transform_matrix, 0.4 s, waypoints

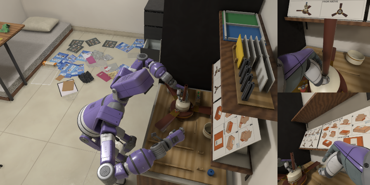R 493 -145 1089, 3 82 -57, 85 28 44, 11, tips 15 28 124, 15 65 125, 7 44 74, -10 40 66. L 515 265 931, 28 -51 -81, -87 -49 0, 16, tips 15 -25 124, 15 -68 125, 6 -45 65, -10 -43 57. Base. Camera 454 -946 2181, -17 69 -71, 97 23 -1
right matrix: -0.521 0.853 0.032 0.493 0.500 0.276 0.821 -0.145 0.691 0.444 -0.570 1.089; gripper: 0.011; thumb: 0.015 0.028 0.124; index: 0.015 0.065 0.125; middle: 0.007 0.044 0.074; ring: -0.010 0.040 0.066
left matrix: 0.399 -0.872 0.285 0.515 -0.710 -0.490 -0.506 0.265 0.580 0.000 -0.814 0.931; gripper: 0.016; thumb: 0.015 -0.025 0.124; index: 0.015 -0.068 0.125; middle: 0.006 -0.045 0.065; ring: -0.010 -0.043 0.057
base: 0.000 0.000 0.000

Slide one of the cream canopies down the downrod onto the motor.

right ring: -0.010 0.041 0.065
left matrix: 0.400 -0.871 0.285 0.515 -0.709 -0.491 -0.506 0.265 0.580 0.000 -0.814 0.932; gripper: 0.021; thumb: 0.015 -0.021 0.124; index: 0.015 -0.071 0.125; middle: 0.006 -0.045 0.064
